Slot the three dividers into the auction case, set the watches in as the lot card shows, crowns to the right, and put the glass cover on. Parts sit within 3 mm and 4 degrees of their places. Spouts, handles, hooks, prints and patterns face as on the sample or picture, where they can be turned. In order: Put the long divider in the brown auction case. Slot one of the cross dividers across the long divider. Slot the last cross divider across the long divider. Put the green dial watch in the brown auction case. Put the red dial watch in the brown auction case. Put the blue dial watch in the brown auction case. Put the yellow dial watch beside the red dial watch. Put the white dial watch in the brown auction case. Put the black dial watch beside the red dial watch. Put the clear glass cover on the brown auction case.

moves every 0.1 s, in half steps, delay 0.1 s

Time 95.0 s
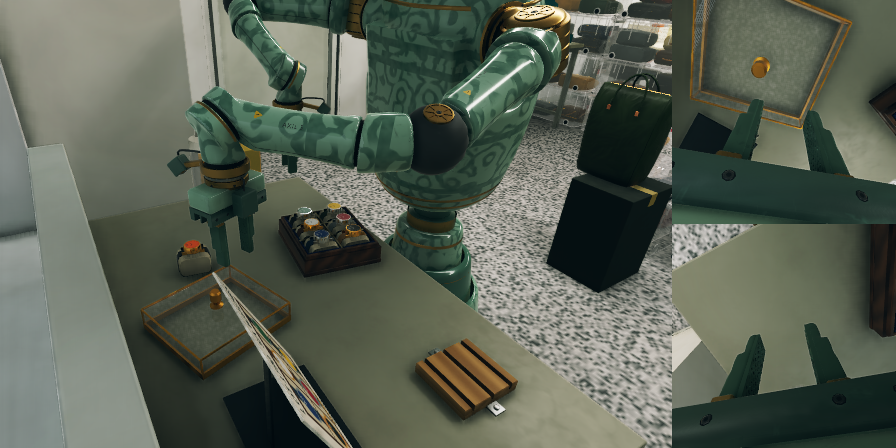C529 R470612510500600500538500407040e438526566 L460608402503600499560499580041e531553397

L474500472499506506500
L486500486
hold
hold
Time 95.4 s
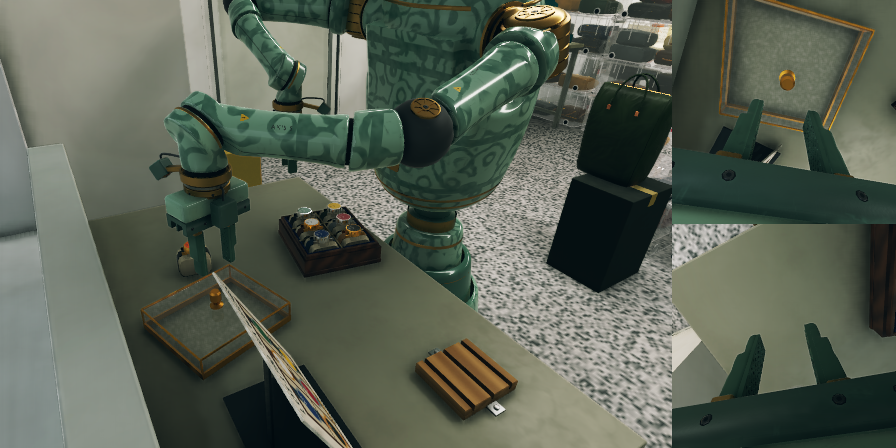C529 R470612510500600500538500407040e438526566 L455609396500600500564500577041e526552401

hold
L499514506500500500497
L498532510500500500496
L496550511
L498562510499500498500
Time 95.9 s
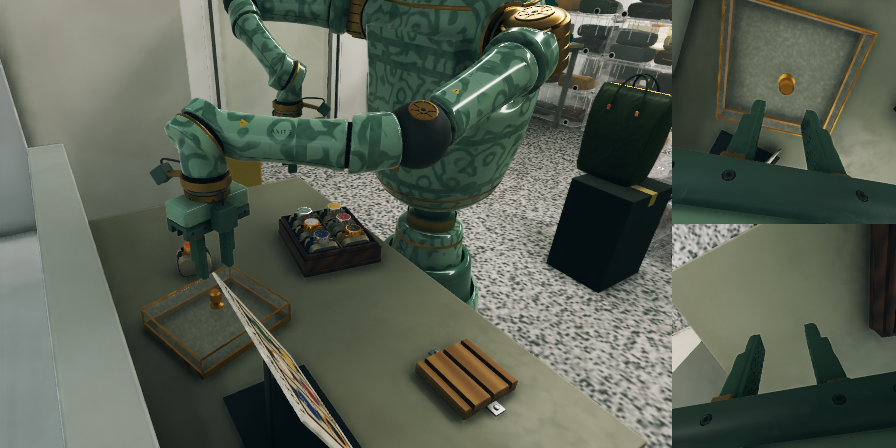C529 R470612510500600500538500407040e438526566 L454612397500600500564500577037e526554402

L498556504
L498540501
L500528500
L501520502
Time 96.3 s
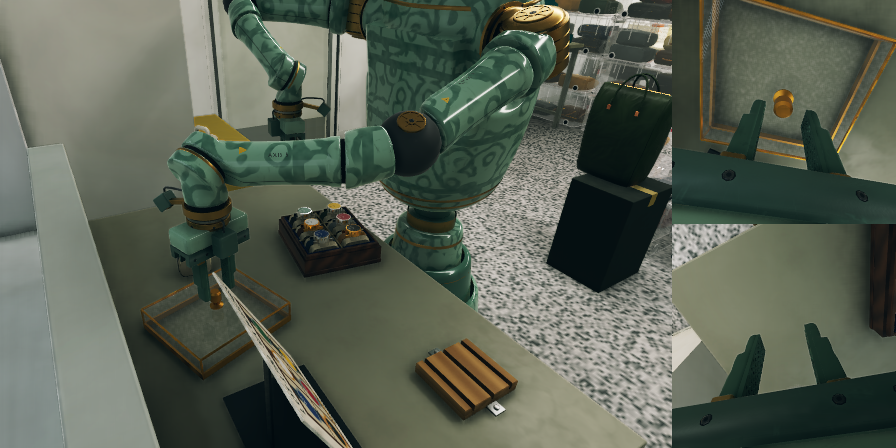C529 R470612510500600500538500407040e438526566 L454624398501600499564500577037e524558406

L501510502
hold
hold
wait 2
L500500500500500500463
